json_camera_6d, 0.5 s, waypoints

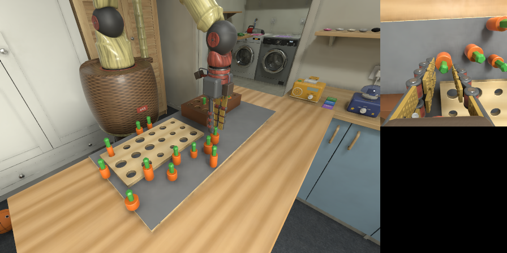R 88 -4 606, 2 84 55, -68 41 -60, 29. Camera 419, -2 -83 -55
{"arm": {"position": [0.088, -0.004, 0.606], "rotation": [0.731, 0.364, -0.577, -0.682, 0.412, -0.604], "gripper": 0.029}}

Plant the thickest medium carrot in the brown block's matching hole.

{"arm": {"position": [0.088, 0.001, 0.609], "rotation": [0.731, 0.361, -0.579, -0.682, 0.412, -0.604], "gripper": 0.000}}
